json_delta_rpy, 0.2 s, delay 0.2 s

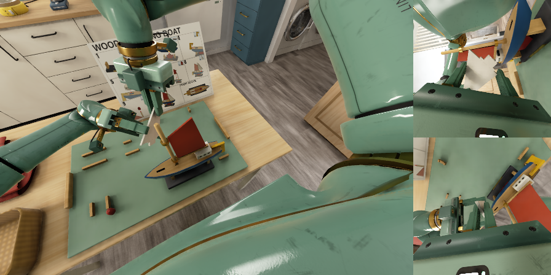R 460 -22 217, -15 12 -98, -71 -70 2, 11. L 429 12 171, -71 -71 2, 27 -30 -91, 66. Base. Camera 168 -30 488, 48 -24 -84, -44 -90 0

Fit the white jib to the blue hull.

{"right": {"grip": 0.00}, "left": {"grip": 0.51}}
